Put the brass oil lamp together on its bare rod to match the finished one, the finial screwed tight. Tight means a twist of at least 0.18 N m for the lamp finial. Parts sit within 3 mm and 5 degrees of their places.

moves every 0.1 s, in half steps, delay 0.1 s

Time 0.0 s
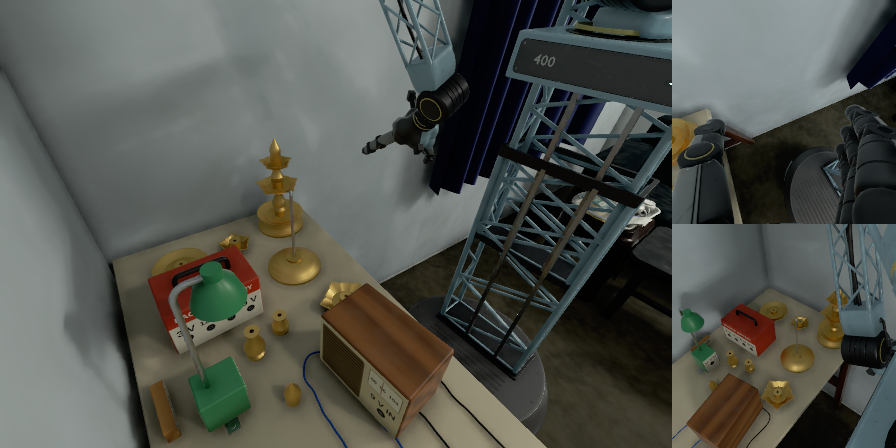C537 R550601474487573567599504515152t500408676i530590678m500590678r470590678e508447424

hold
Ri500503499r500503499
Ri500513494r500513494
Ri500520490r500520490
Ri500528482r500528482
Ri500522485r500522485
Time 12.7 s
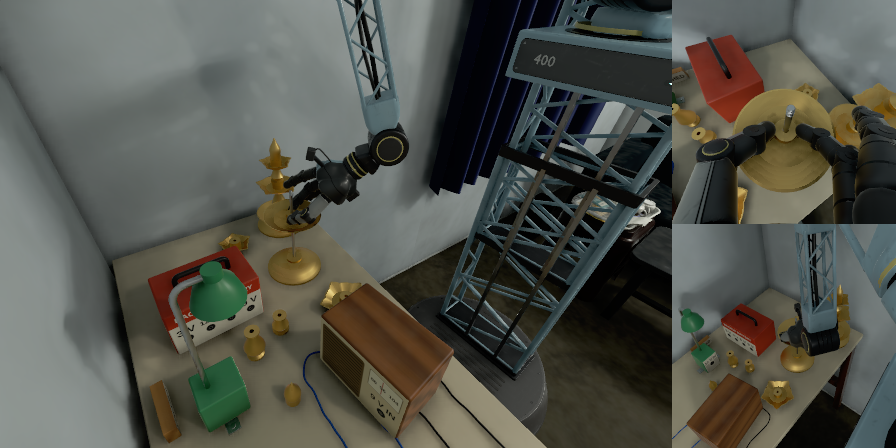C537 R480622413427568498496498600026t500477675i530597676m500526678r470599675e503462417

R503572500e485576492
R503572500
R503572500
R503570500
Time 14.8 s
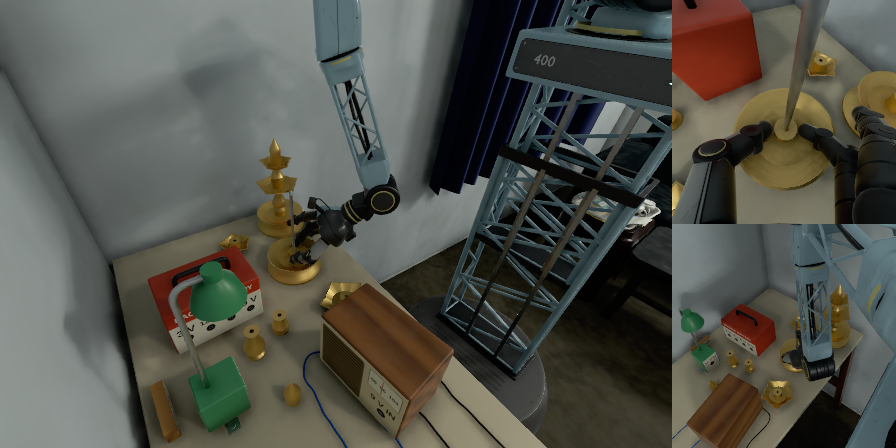C537 R480649413427568498496498600035t500472676i530597676m500530678r470599675e500491417

R501476499t500495500i500517490m500502500r500515491
R509458498500500497500t500496500i500516490m500501500r500516490
R527454492500496497500i500516489r500514490e502458487
R552466486500490497500i500512491r500510492
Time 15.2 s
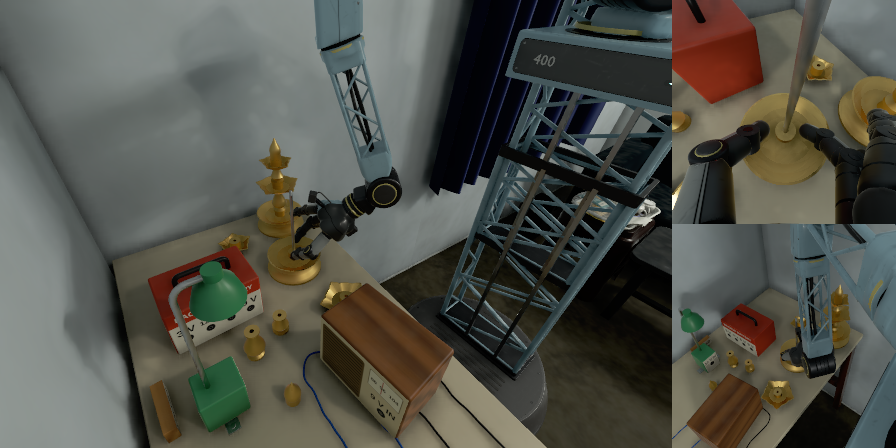C537 R481643413428569498496498600040t500468676i530613666m500531678r470614666e500486417

R580490479500476494500i500509493
R602512476503460492500i500504496r500505496
R612526469503446489500r500505496
R612530464505440488500i500502498
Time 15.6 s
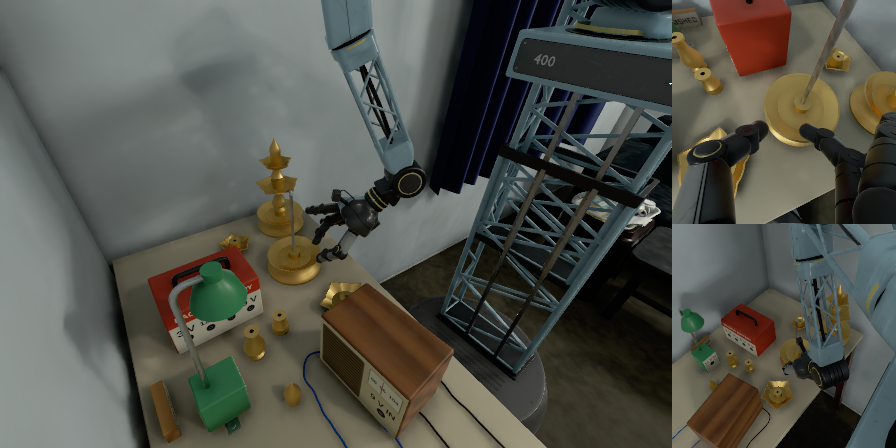C537 R502643407434573481469497595041t500467676i530621660m500531678r470623659e500488413

R603526459506442486500i500505496e501532448
R590518454506444489500e504522435
R558498448506452492500i500503497r500502498
R526478448506460492500
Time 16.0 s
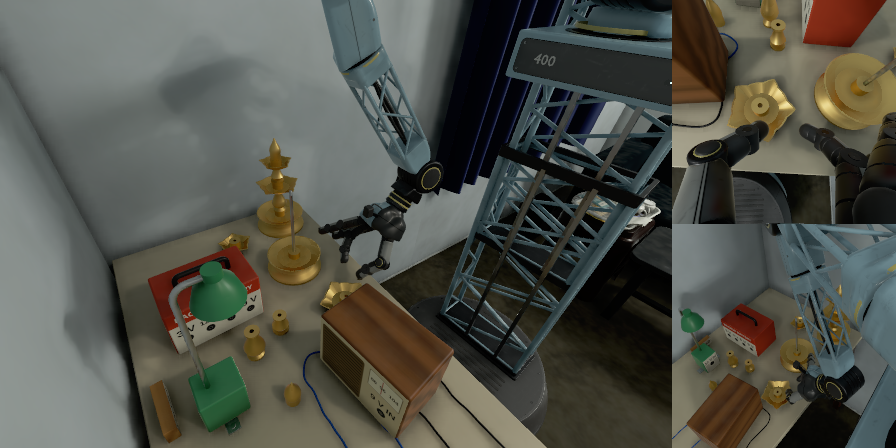C537 R520646397451579462435496576041t500467676i530625657m500531678r470623659e500492401

R485458444509458492500
R455444441509450492500
R431436438512444492500e532366434
R416434439513440494500e539368441
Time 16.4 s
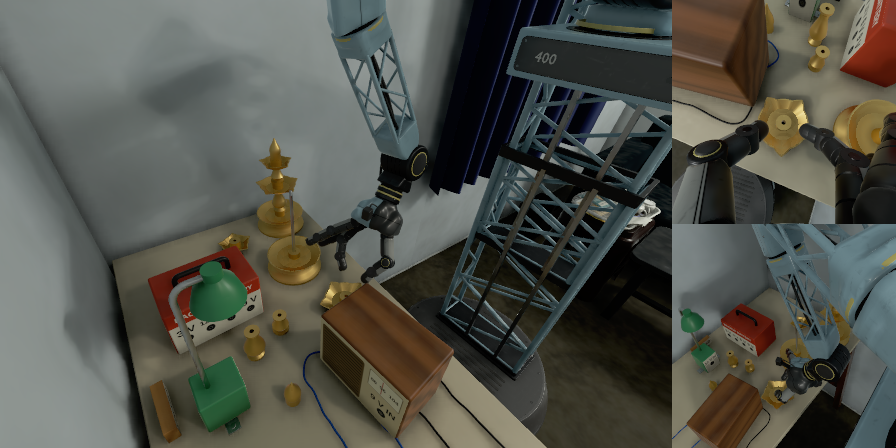C537 R514636385470584454413496549041t500467676i530625657m500531678r470623659e504471387

R410442441514442495500e538388455
R412452447513446496500e531416472
R415464447513448496500e527442473
R417472446513450499500e523464466
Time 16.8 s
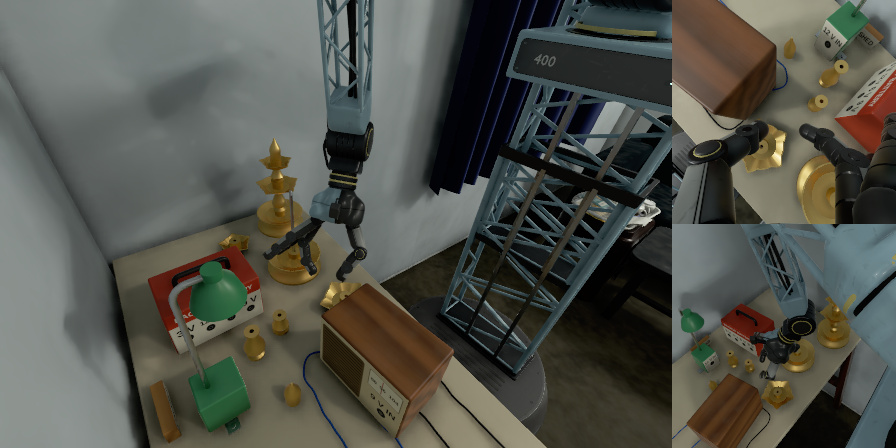C537 R498627374489588453401495516041t500467676i530625657m500531678r470623659e510455381

R415480442513450502500e521484452
R410490433514446504500e522510432
R404502425514442504500
R408518421511452503500
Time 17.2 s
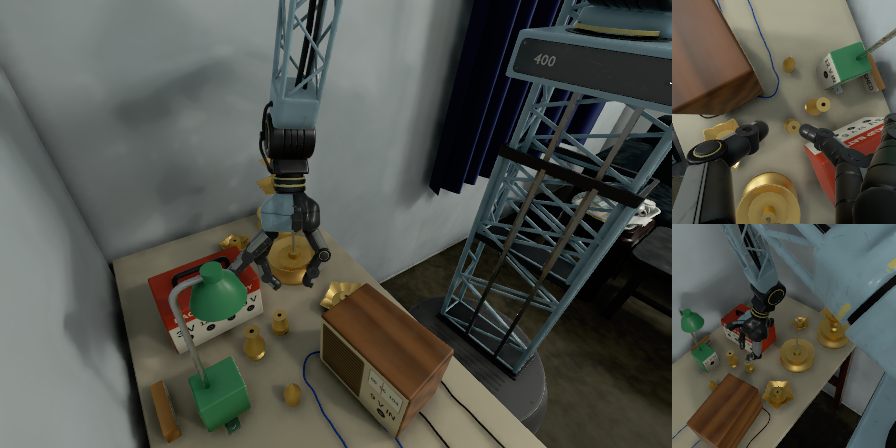C537 R477624360506592462404495471041t500467676i530625657m500531678r470623659e515454367

R419530428508466503500
R439540447504482504500
R461542468
R484532485500500503500
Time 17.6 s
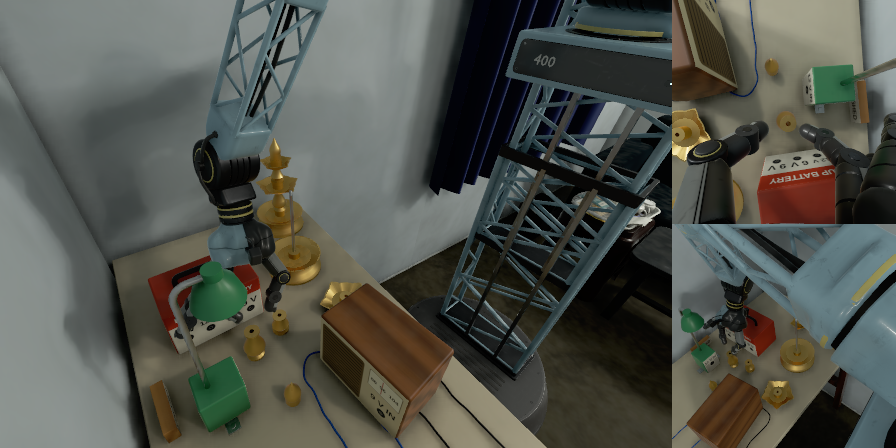C537 R464631348511594467411495456041t500467676i530625657m500531678r470623659e516469357

R496516496
hold
hold
hold
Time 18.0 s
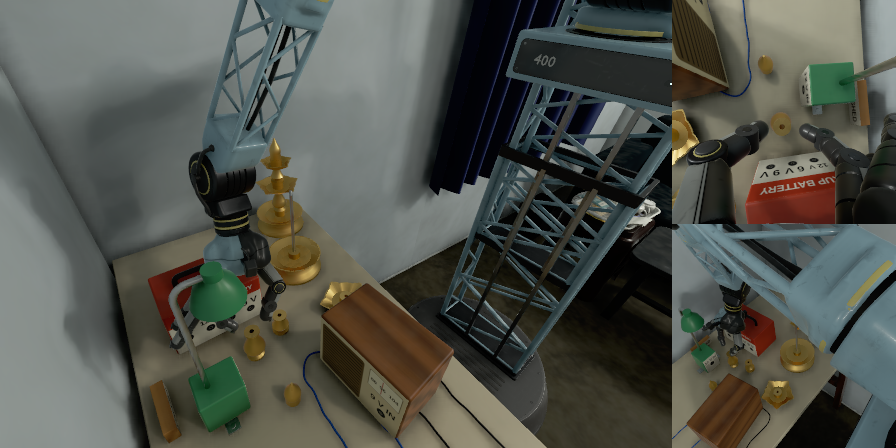C537 R463633347510594467411494456041t500467676i530625657m500531678r470623659e516471356

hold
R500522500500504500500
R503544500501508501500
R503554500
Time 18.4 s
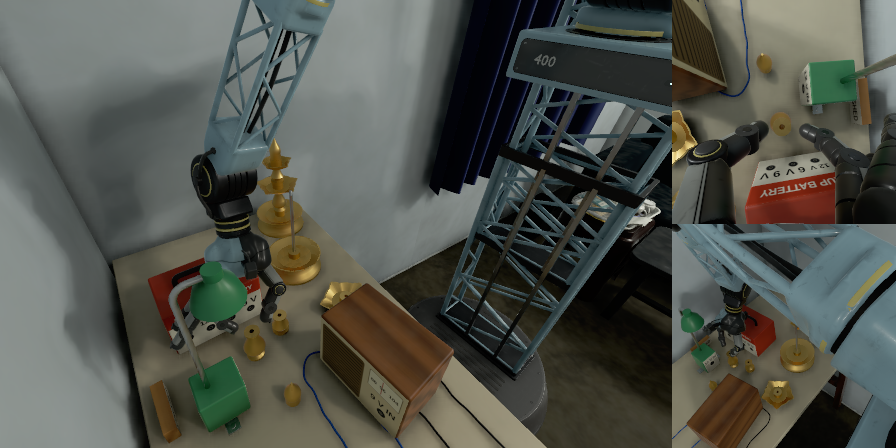C537 R463636347509594467410494457041t500467676i530625657m500531678r470623659e516472357

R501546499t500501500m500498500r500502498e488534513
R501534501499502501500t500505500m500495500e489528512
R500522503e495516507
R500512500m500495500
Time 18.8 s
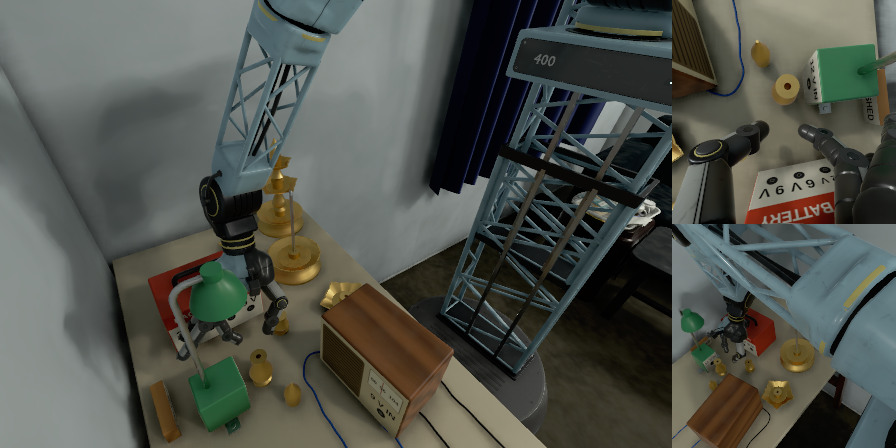C537 R463645347508594467409494460034t500470676i530625657m500528678r470622660e514480358

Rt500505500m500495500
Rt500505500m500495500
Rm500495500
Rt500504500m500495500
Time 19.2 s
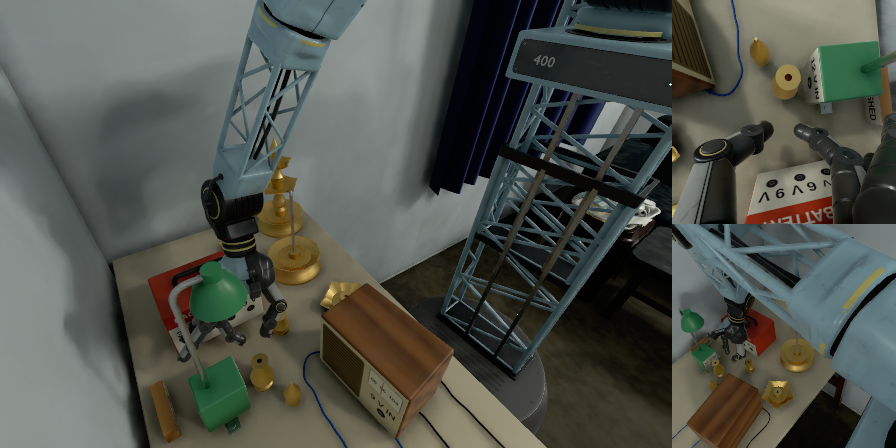C537 R463646347508594467409493460024t500475676i530625657m500522678r470622660e514481358

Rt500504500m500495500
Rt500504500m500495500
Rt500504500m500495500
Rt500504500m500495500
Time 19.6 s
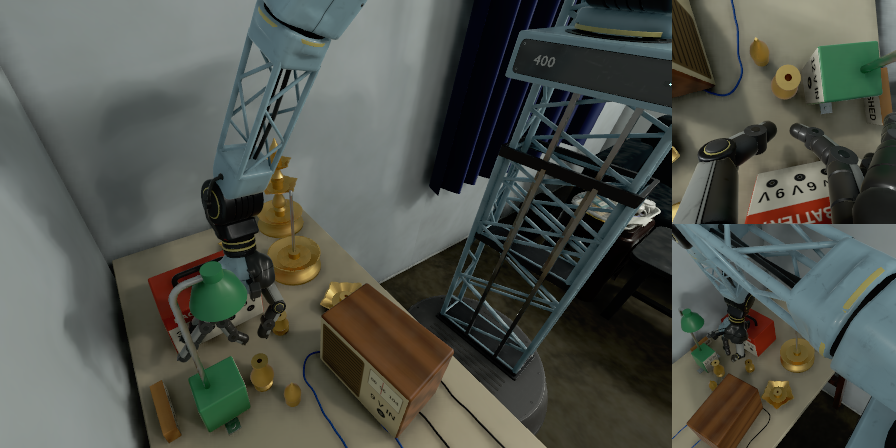C537 R463646347508594467409493460014t500479676i530625657m500517678r470622660e514481358

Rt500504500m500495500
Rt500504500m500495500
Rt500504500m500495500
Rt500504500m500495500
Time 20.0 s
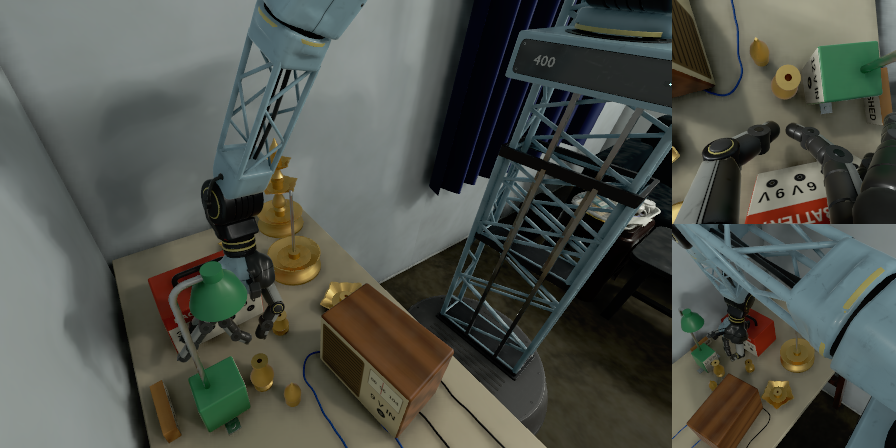C537 R463646347508594467409493460004t500483676i530625657m500511678r470622660e514481358

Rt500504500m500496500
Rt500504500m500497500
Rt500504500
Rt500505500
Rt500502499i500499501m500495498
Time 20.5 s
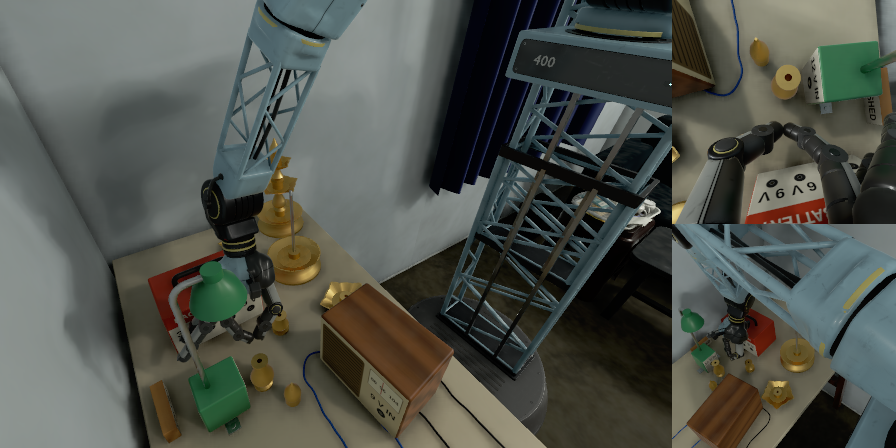C537 R463646347508594467409493460000t500488676i530625657m500508679r470622660e514481358

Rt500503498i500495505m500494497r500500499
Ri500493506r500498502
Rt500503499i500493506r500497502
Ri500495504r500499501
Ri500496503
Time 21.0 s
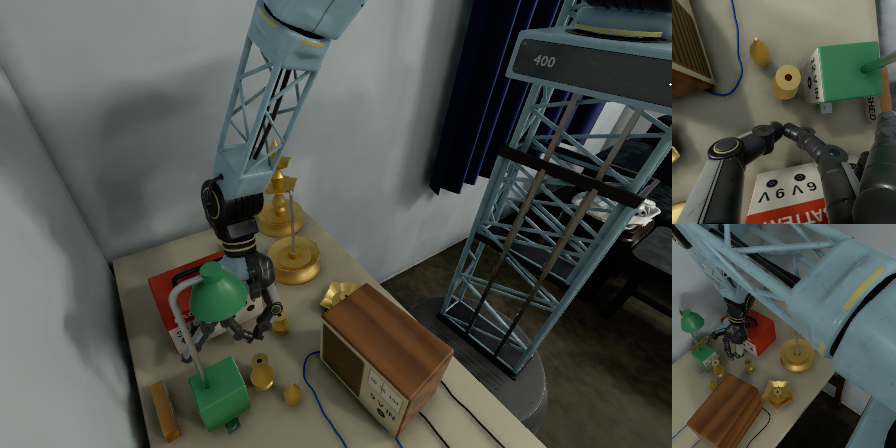C537 R463646347508594467409493460000t500488676i530618663m500507678r470617664e514481358

R503496497499504499500t500499500i500499501m500500499r500504497
R507490496495510497500t500488500i500504497m500512500r500505496
R515482492486518496500t500480500i500508493m500522500r500505496
R522474488479526495500t500480500i500507494m500522500r500505495
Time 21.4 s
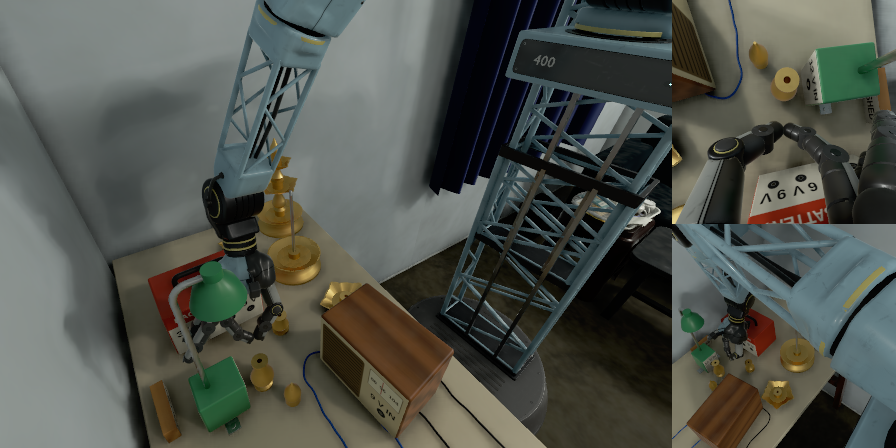C537 R464645346507593464407494464006t500483676i530619662m500512678r470620662e513478361

R527466482475534493500t500487500r500505496
R529464479472540493500i500505496
R525470474469544495500i500502498m500502500r500503497
R519478473470548500500r500504496
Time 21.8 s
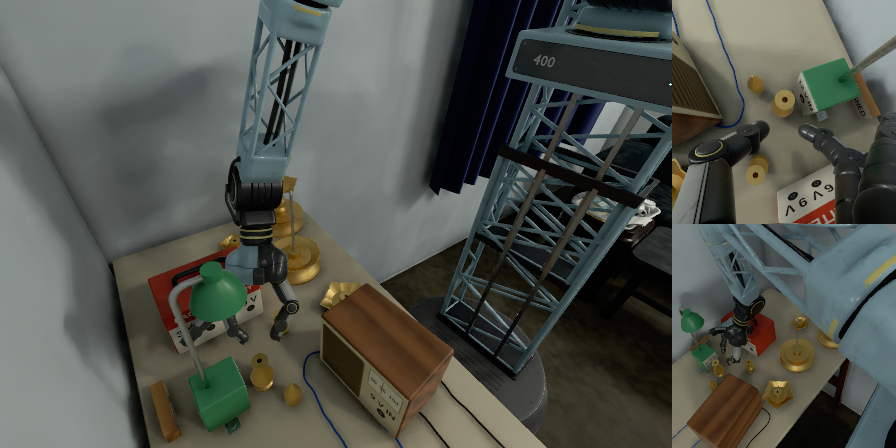C537 R470638342499585447401493491040t500467676i530624658m500531678r470622660e508470374

R509484471474548501500i500501499e474496585
R506490471476546503500i500503497e472506598
R504492475479542503500e479516575
R503496479483536505500i500503497e490520531
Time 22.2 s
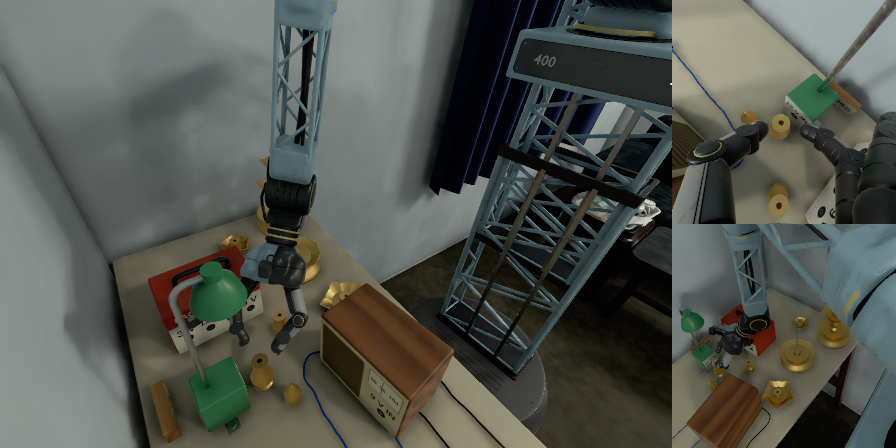C537 R471635336478574436404493526041t500467676i530623659m500531678r470621660e504470390

R501496480487528506500e497516500
R501500489491518505500e499514493
R500500497496510501500e500508494
R501500499
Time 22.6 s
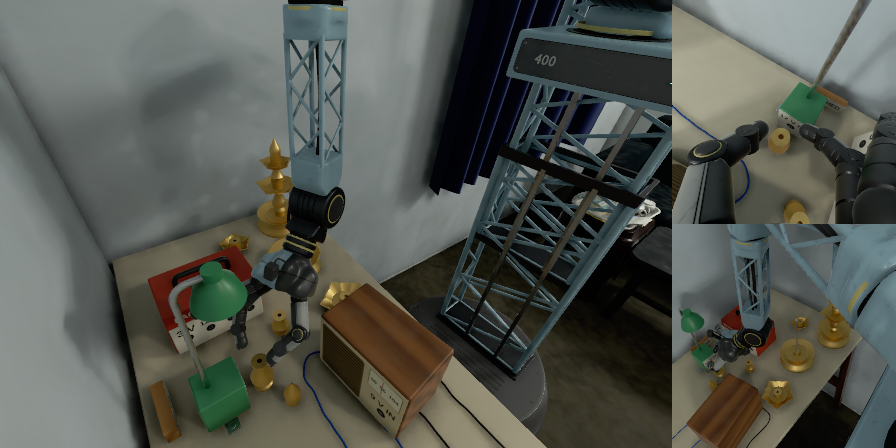C537 R471634332464568436410493543041t500467676i530622659m500531678r470621660e504473390

hold
hold
hold
hold
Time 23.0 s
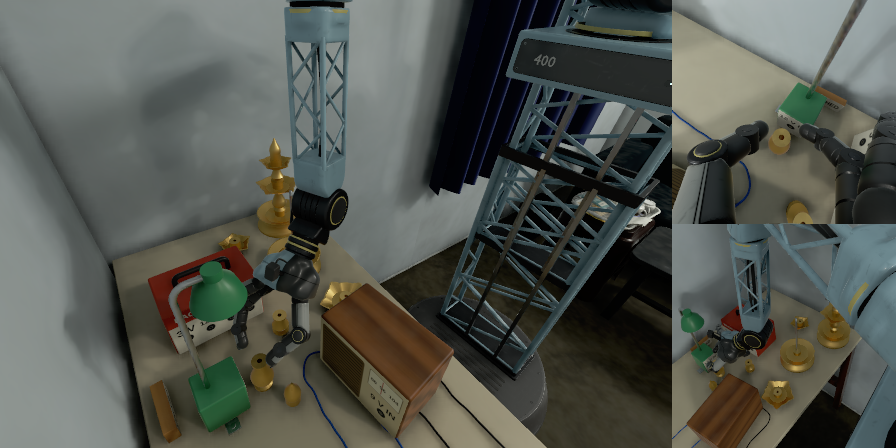C537 R471634332464568436410494544041t500467676i530622659m500531678r470621660e504473389

R501522499
R503544497500498500500
R504554499
R501548501499498501500t500502500i500503497m500499500r500504497
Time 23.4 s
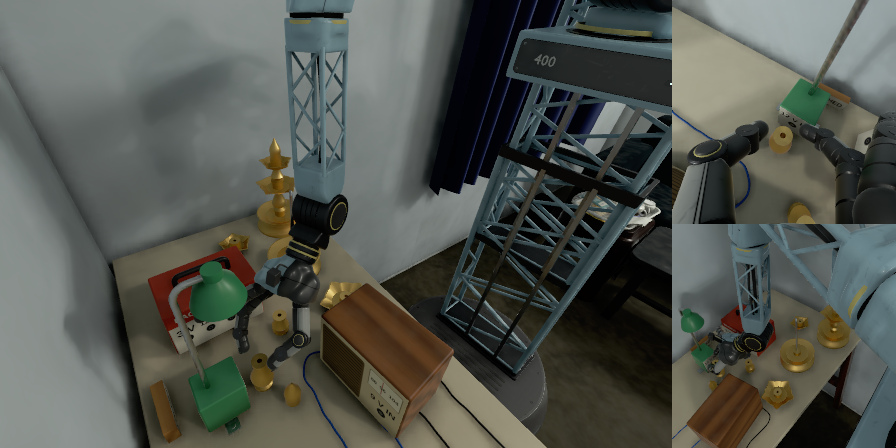C537 R472640332465568436410494543041t500467676i530622659m500531678r470621660e503480389

R501534501t500505500m500496500
R500524500500500500500
Rt500505500i500503497m500496500
Rt500505500m500496500
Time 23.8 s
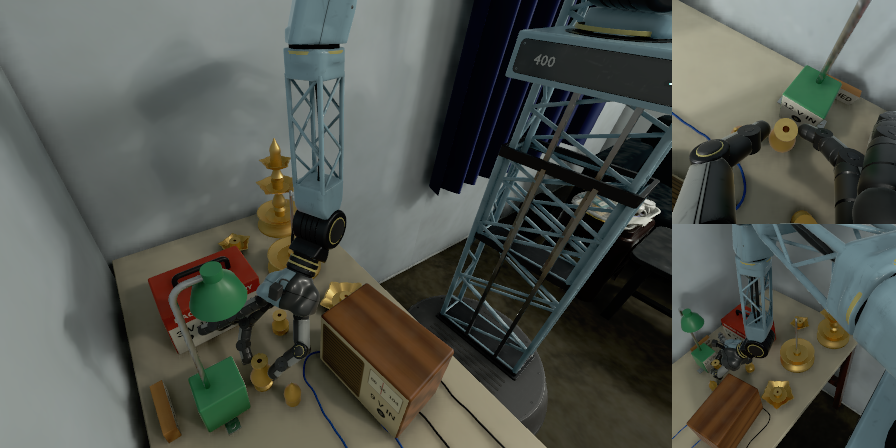C537 R472646332465567435410494542035t500470676i530622660m500528678r470624658e502485390

Rt500505500m500496500
R500500500t500505500m500496500
Rt500505500m500496500
Rt500505500m500496500
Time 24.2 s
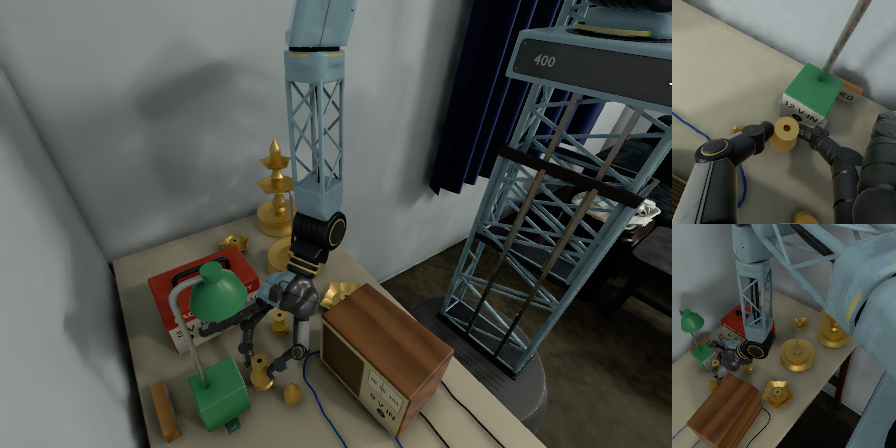C537 R472647332465567435410494542024t500476676i530621660m500523678r470625657e502486390

Rt500505500m500496500
Rt500505500m500501500
Rt500505500m500501500
Rt500502499i500503497m500495499r500499500
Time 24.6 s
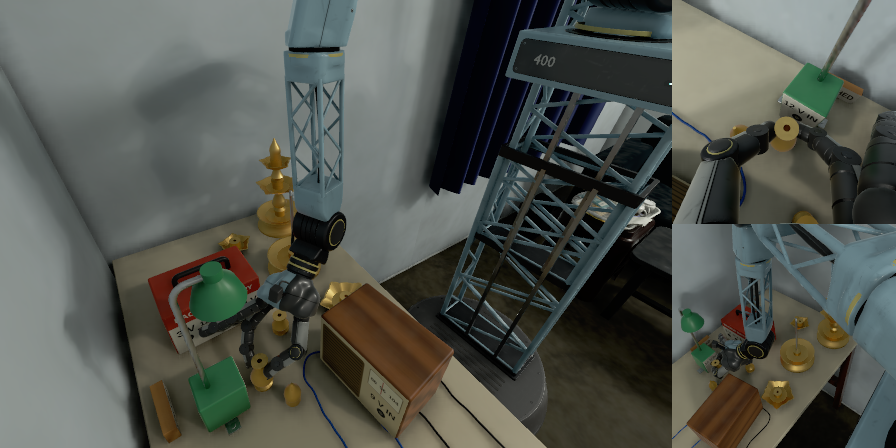C537 R472647332465567435410494542018t500482676i530621660m500523678r470625657e502486390

R500496500t500506497i500500499m500486496r500495504
R499482501t500510495i500496503m500480492r500493506
R500464500t500511495i500494505m500480492r500492506e503464497
R507436499500504500500t500512495i500494504r500492506e508436491
R517414504500508500500i500496503r500492506e512416492
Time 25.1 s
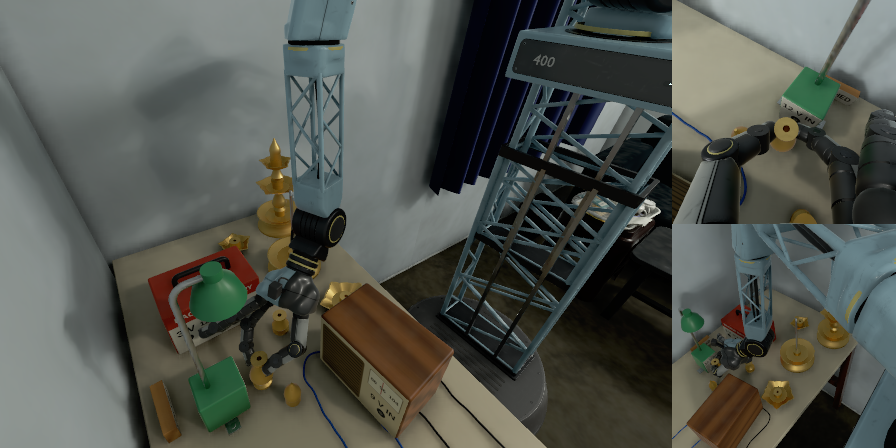C537 R472643332465567435410494542014t500482675i530614666m500520678r470618662e502482390

R527404516500520500500i500496502r500492505e519402483
R534406532500534500500i500495503r500492505e524406479
R527410554500546500500r500492505
R514414576501552501500i500494504r500492505
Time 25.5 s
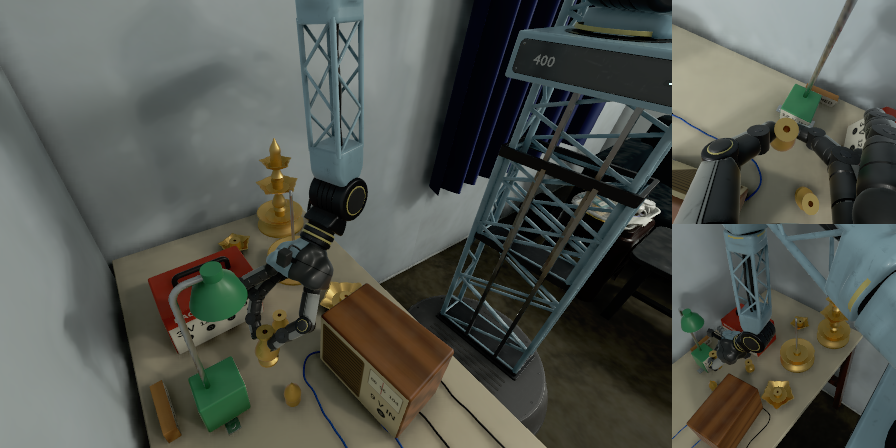C537 R477623337453568443419494559014t500482675i530607670m500520678r470607669e507459386

R501420591501554501500i500494503r500492505
R495426596499554501500r500491504
R490432597499554501500
R489438601500554500500i500496502r500495502e525440507
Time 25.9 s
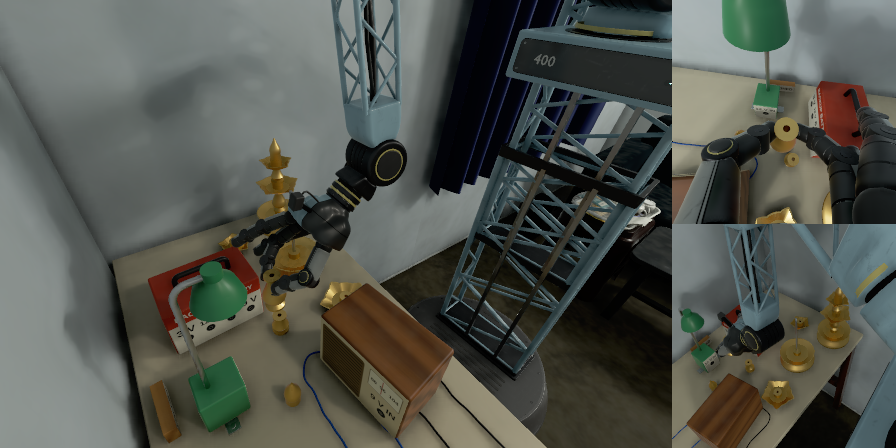C537 R477606356435567464447494585014t500482675i530601674m500520678r470597675e512444389

R487440603501556501500e527442503
R487442603501556501500i500495502e527444506
R487444606501556501500
R487446606500554500500
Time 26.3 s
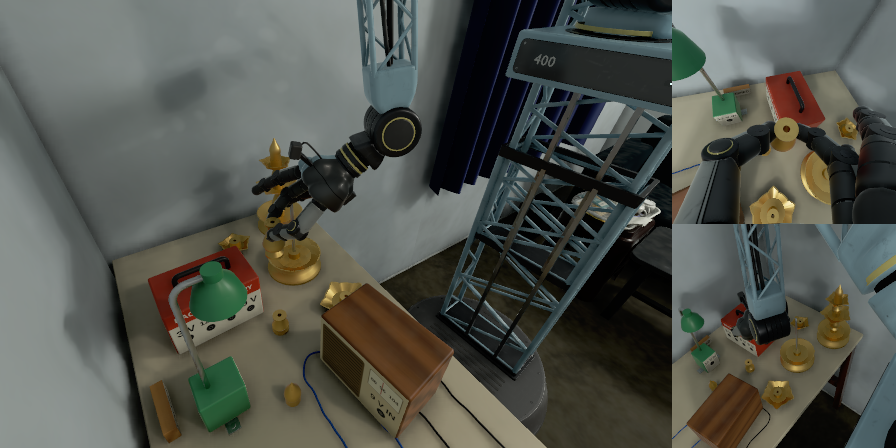C537 R475594378426567492484494598014t500482675i530596676m500520678r470594676e517431392

R489450601501548499500
R489452596503538500500
R490462582501524501500
R492472563501512501500
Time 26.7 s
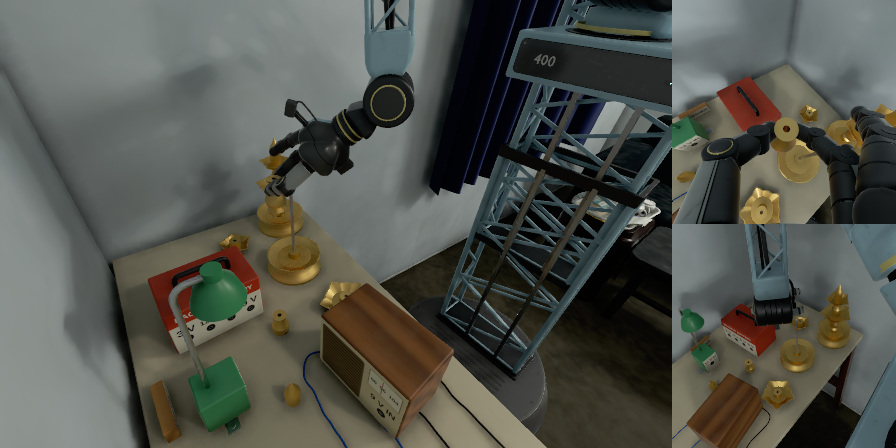C537 R473585397427567513512494599014t500482675i530595676m500520678r470594676e521423395

R496484538
R499490517
R500494506
hold
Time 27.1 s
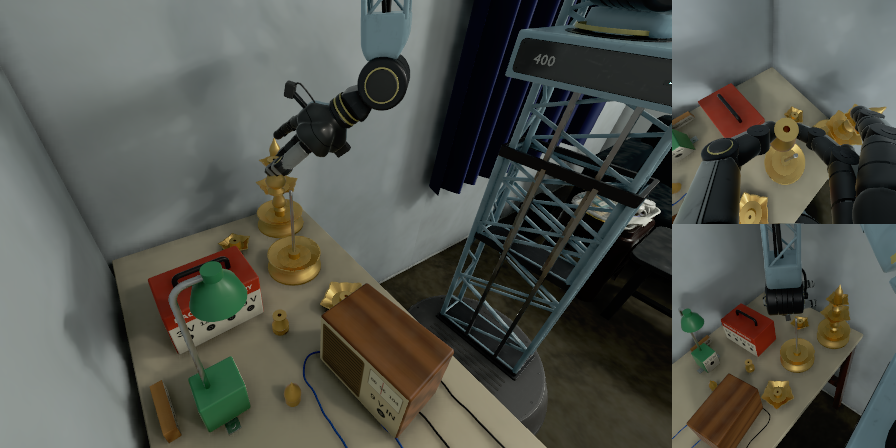C537 R472581406428567517517494598014t500482675i530595676m500520678r470594676e523420400

hold
hold
hold
R509500508
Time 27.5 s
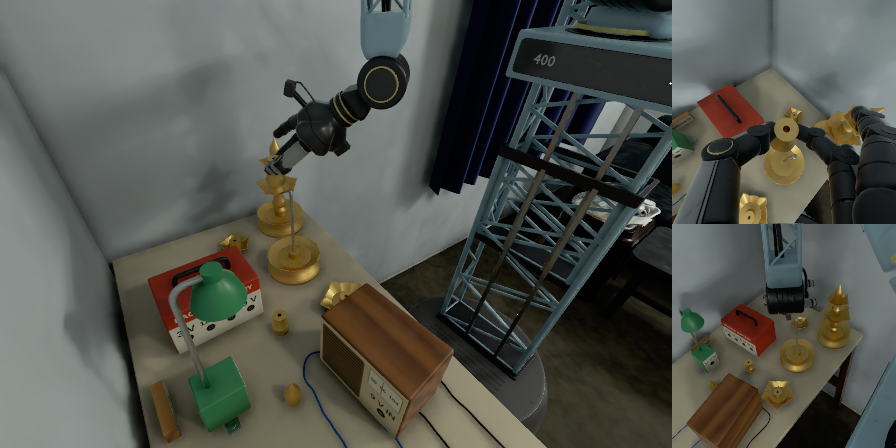C537 R472581406428567517517493598014t500482675i530595676m500520678r470594676e523419400

R520502517
R530502524500502500500
R531504526
R527506521
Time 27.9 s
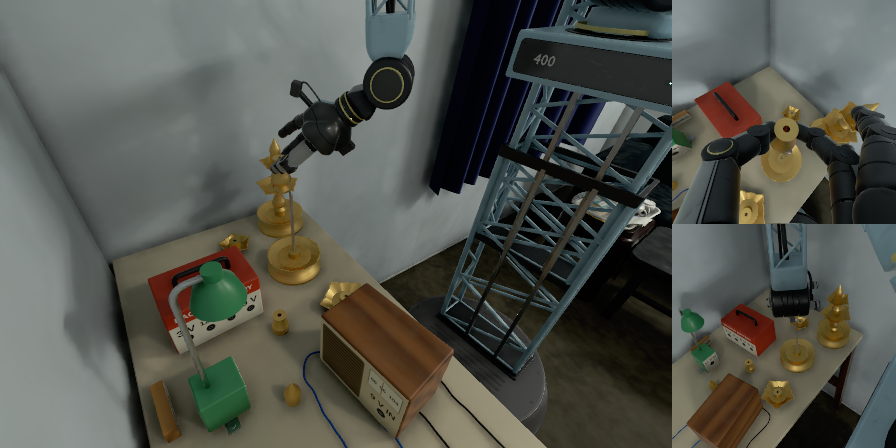C537 R475582409428567517518493598014t500482675i530595676m500520678r470594676e523420402

R519508515
R511510509
R504510502
R501508499
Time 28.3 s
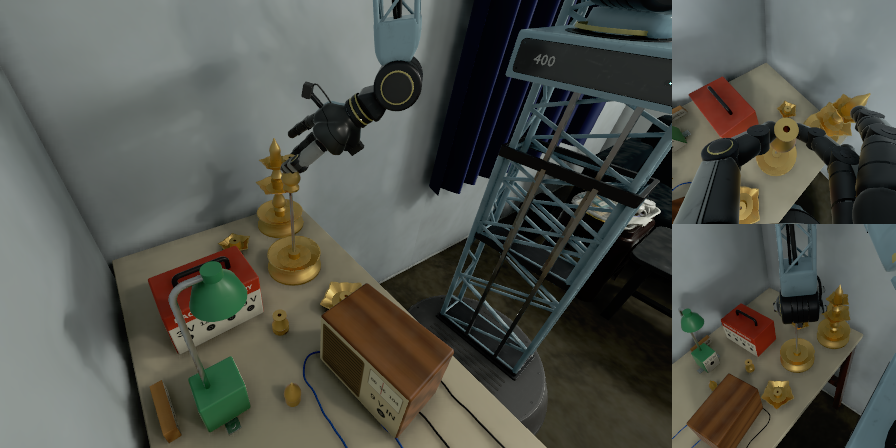C537 R480584413428567518518493598014t500482675i530595676m500520678r470594676e521422404

R500508500
R501508501
R501508501
hold
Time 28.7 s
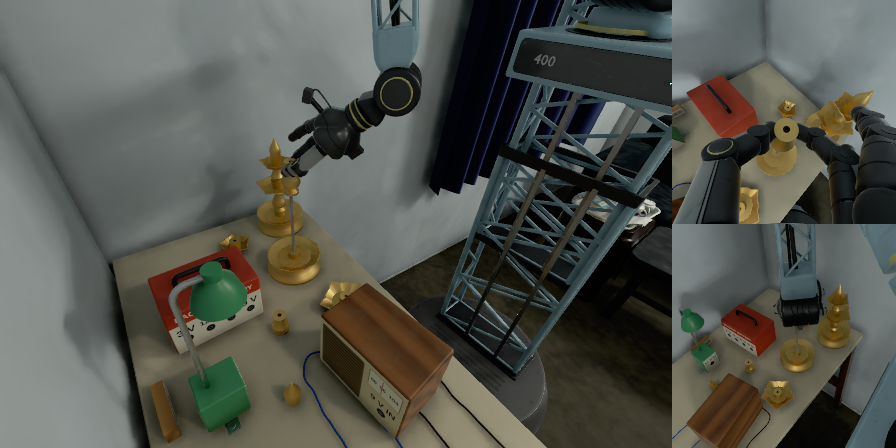C537 R479586413428567518518493598014t500482675i530595676m500520678r470594676e519425404

R501500499
hold
hold
R500520500
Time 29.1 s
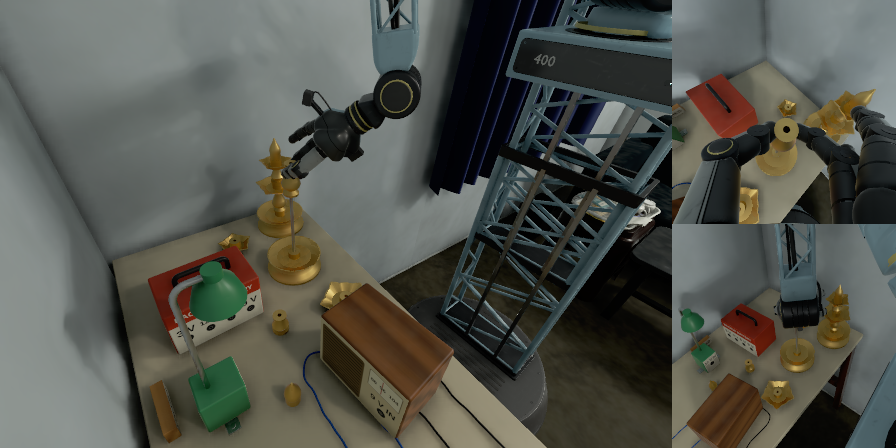C537 R480587413428567518518493598014t500482675i530595676m500520678r470594676e519425404

R500544500
R499564501
R499572501
R501576501
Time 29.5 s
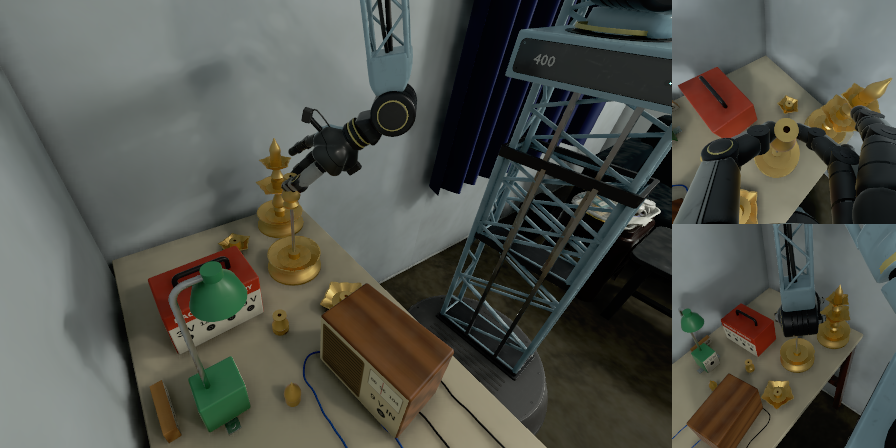C537 R479599413428567518518493598014t500482675i530595676m500520678r470594676e512438404

R501576499
R501576499
R503576500e475580493
R503574500e478578493
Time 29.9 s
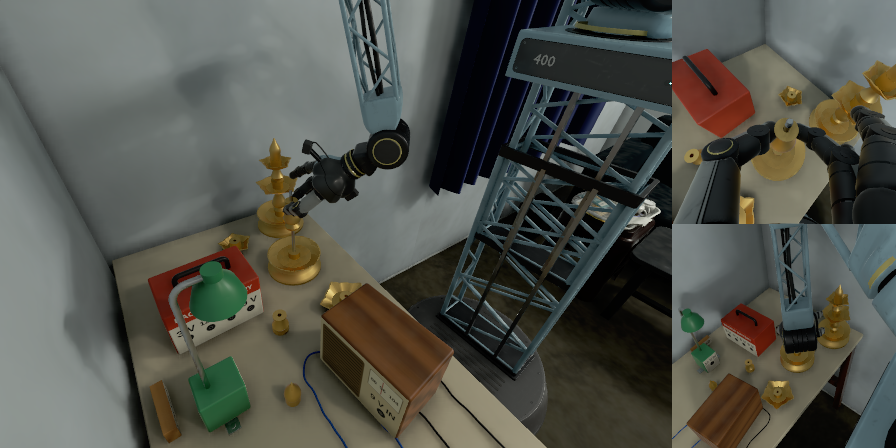C537 R479613413428567518518493598014t500482675i530595676m500520678r470594676e506452404

R504572499e480574496
R503564500e485566498
R503554500e489554499
R501538499e493538501
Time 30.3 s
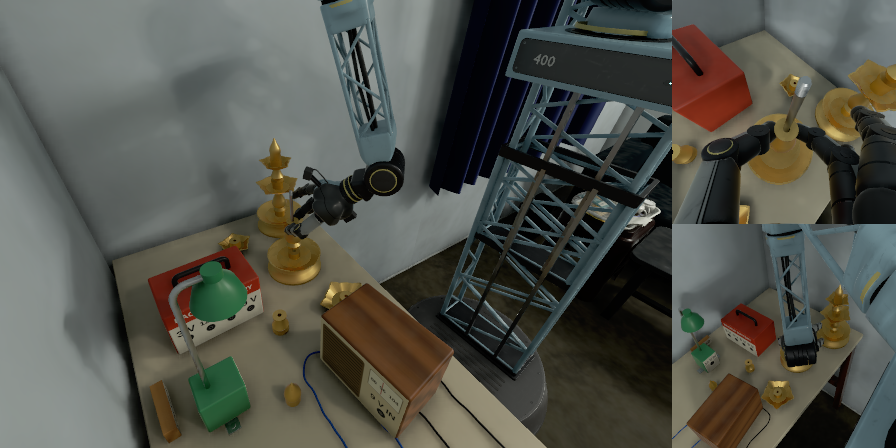C537 R479628413428567518518493598014t500482675i530595676m500520678r470594676e502468403

R503524500e496522501
R503510500e499510499
Re500502497
hold
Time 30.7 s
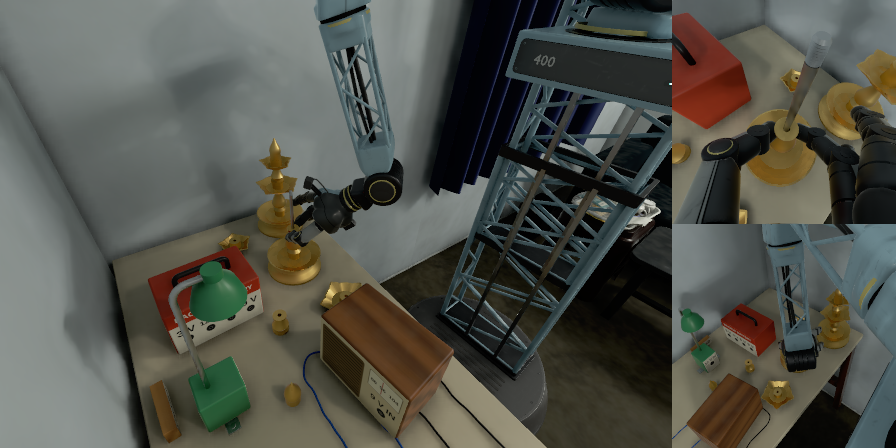C537 R479633413428567518518493598014t500482675i530595676m500520678r470594676e501474403

hold
R501502499499500499500t500509497i500499500m500486495
R501500499t500503499m500495499
Rt500499500i500501500m500501500
Ri500501500
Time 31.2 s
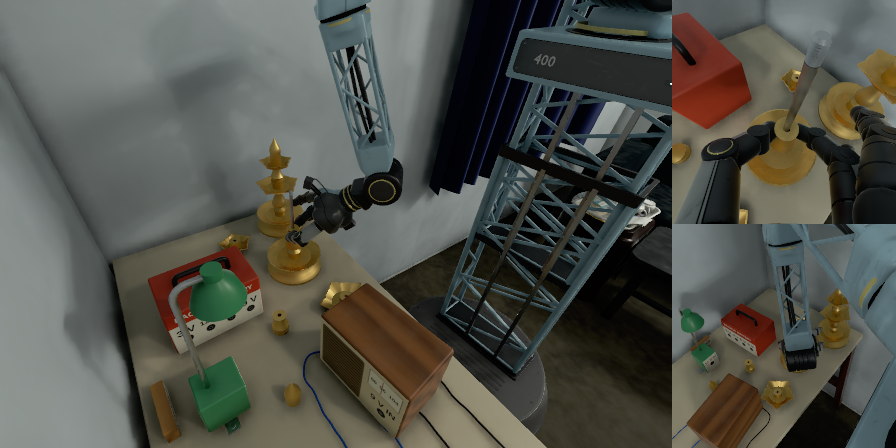C537 R479633413428567517518494598015t500482675i530594676m500520678r470594676e501474403

Rt500499500
Rt500499500m500500499
Rt500497500m500502500
Rt500491500i500509495m500506500r500510495
Ri500517491m500507500r500520489
Ri500520488m500504500r500520489
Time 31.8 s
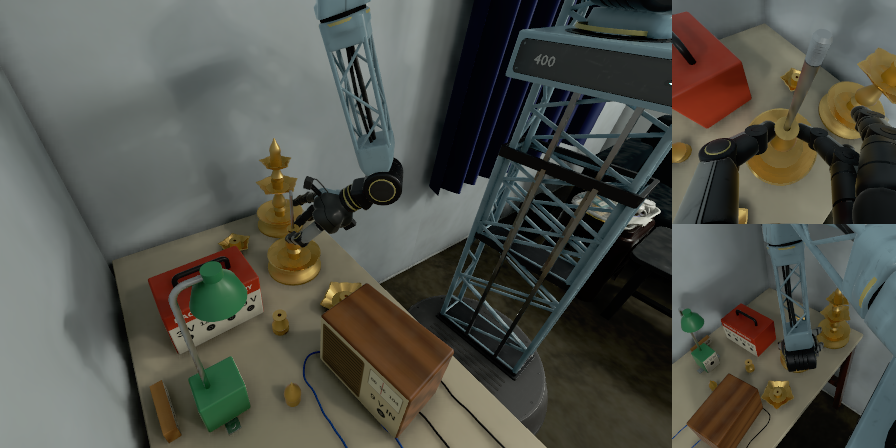C537 R479633413428567517518494598026t500476676i530599674m500525678r470599674e501474403

Ri500518488m500501500r500519488
R510498499t500496500i500512490m500501500r500512490
R527496494i500509493r500509493
R547494487501498499500
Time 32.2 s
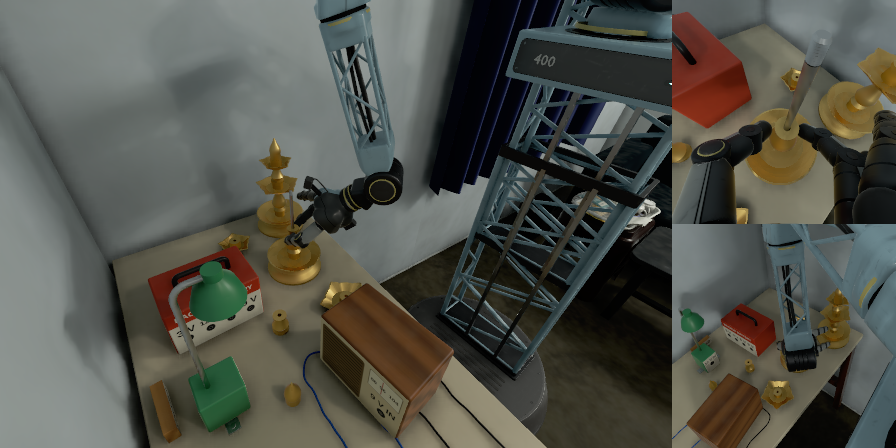C537 R480633413428567517518494598033t500471676i530619662m500528678r470619662e501474403

R568494474501496499500i500503497
R579500459500486500500r500501499
R580512442499468501500
R577526431497452500500e503560446
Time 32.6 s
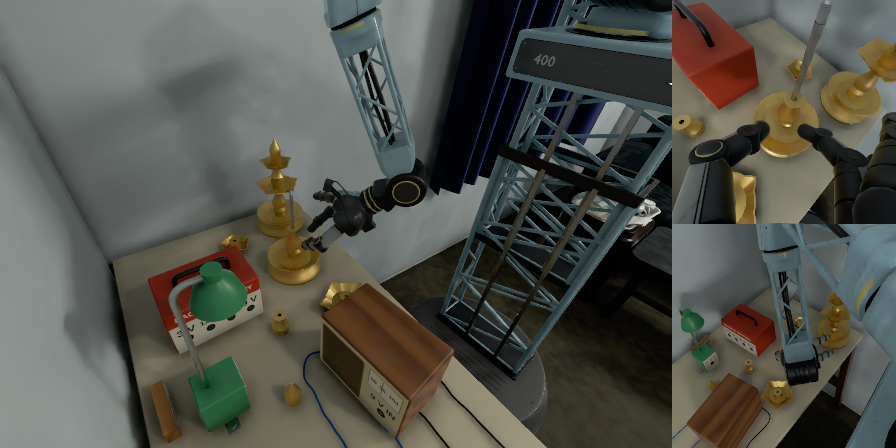C537 R492632407428568514513493599037t500469676i530624658m500529678r470624657e502477398

R574534423499446499500e506564441
R568538426499448499500e509568444
R560544435497454497500
R547546450497466497500
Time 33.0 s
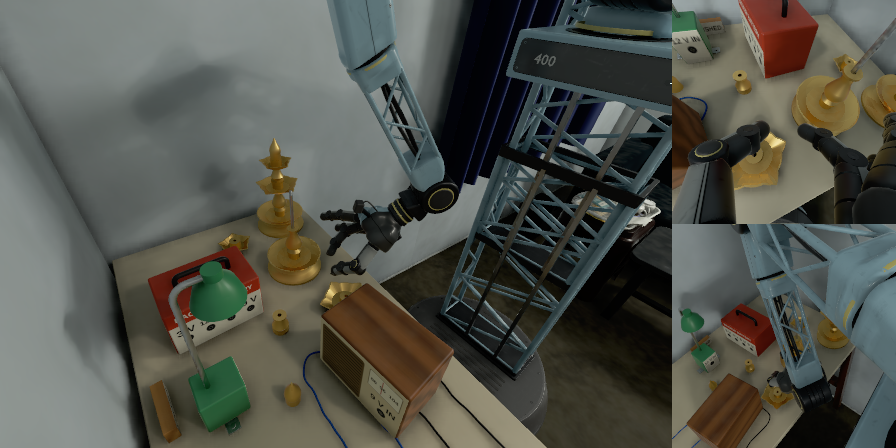C537 R507638391428569488478494597037t500469676i530624657m500529678r470625657e503489387

R527544468497482500500
R514534482
R507520493500498500500
R501508499
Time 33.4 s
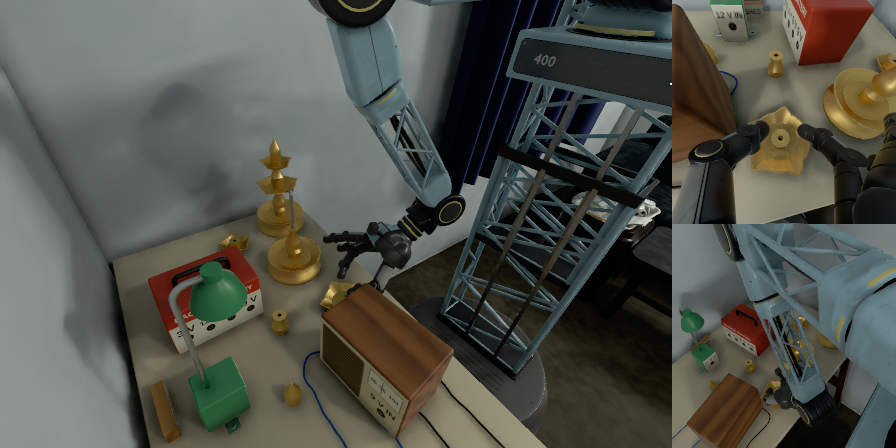C537 R514647383431569476463496593037t500469676i530624657m500529678r470625657e504501382

hold
hold
hold
R500518500
